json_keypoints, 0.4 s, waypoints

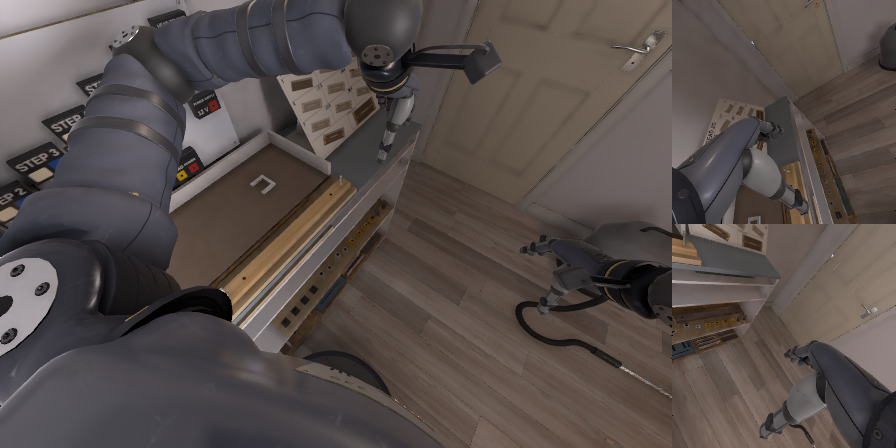R 442 -230 1022, 0 0 -100, 97 26 0, 96, tips 15 -12 123, 21 106 124, 4 106 125, -13 107 122, -28 104 102. L 502 106 1187, 0 0 -100, -100 0 0, 96, tips 15 12 123, 21 -106 124, 4 -106 125, -13 -107 122, -28 -104 102. Base. Head 26 56. Camera 116 31 1469, 50 25 -83, 44 -90 0
{"right": {"points": [441.9, -230.0, 1142.4, 385.8, -245.1, 1022.4, 497.9, -215.2, 1022.3], "thumb": [15.0, -12.1, 123.1], "index": [21.1, 105.7, 124.2], "middle": [4.0, 106.4, 125.3], "ring": [-12.5, 106.7, 121.6], "little": [-28.2, 104.4, 102.2]}, "left": {"points": [501.9, 105.6, 1306.8, 443.7, 105.6, 1186.9, 559.7, 105.6, 1186.7], "thumb": [15.1, 12.0, 123.1], "index": [21.1, -105.7, 124.2], "middle": [4.0, -106.2, 125.3], "ring": [-12.5, -106.9, 121.6], "little": [-28.1, -104.4, 102.2]}, "base": [0.0, 0.0, 0.000], "head": [0.455, 0.977]}

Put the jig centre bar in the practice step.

{"right": {"points": [440.6, -230.0, 1142.9, 384.7, -245.1, 1022.9, 496.8, -215.2, 1023.0], "thumb": [14.9, -12.0, 123.1], "index": [21.1, 105.6, 124.3], "ring": [-12.6, 106.7, 121.6], "little": [-28.2, 104.3, 102.2]}, "left": {"points": [500.4, 105.6, 1307.3, 442.4, 105.5, 1187.3, 558.4, 105.6, 1187.3]}, "base": [81.6, 0.1, 0.003], "head": [0.452, 0.978]}
